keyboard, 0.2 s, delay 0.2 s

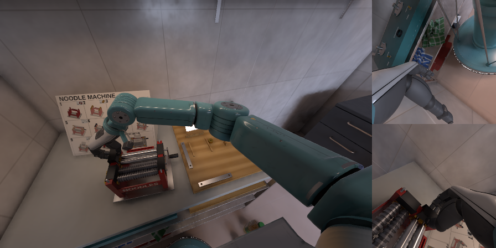R -271 393 254, -4 99 11, -98 -2 -19, 22, tips 15 29 124, 21 65 125, 5 66 125. L -308 750 -227, -14 89 -44, 6 -43 -90, 96, tips 15 12 123, 21 -106 124, 4 -106 125. Base. Head -17 43. Camera 1360, 0 69 73, 100 0 0

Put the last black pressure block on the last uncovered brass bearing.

R> f8 x15
